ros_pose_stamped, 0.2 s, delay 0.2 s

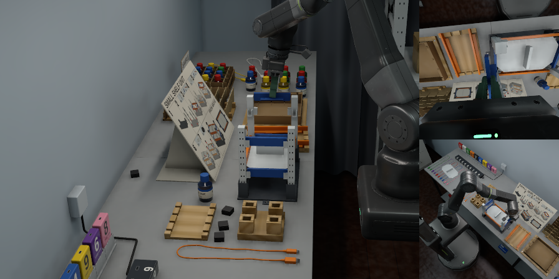R 427 -395 232, 13 0 -99, -1 100 0, 7. Base. Camera 283 1454 936, 17 -89 -42, -98 -17 -5
pose: {position: {x: 0.4273, y: -0.3954, z: 0.2322}, orientation: {x: -0.004, y: 0.998, z: 0.000, w: 0.068}}
gripper: {position: 0.0068}
base: {forward: 0.0000, left: 0.0000, turn_left: 0.000}

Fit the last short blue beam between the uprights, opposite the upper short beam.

pose: {position: {x: 0.4236, y: -0.3843, z: 0.2265}, orientation: {x: -0.044, y: 0.996, z: -0.001, w: 0.072}}
gripper: {position: 0.0000}
